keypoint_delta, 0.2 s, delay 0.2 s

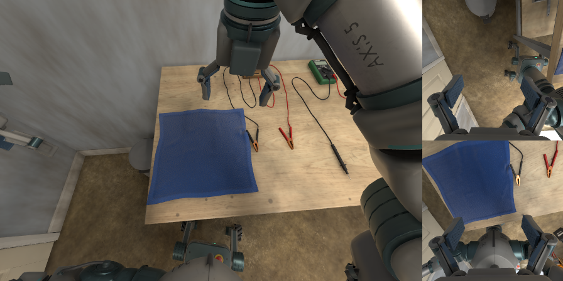R 46 225 209, 0 100 0, 99 0 -14, 96. L -405 314 142, 0 100 0, 99 0 -14, 96. Base. Head 8 62. Camera 1366, 0 89 46, 100 0 0

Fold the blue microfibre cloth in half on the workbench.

R501503508539499499458499500 L513501512462501512539501485 B500500500
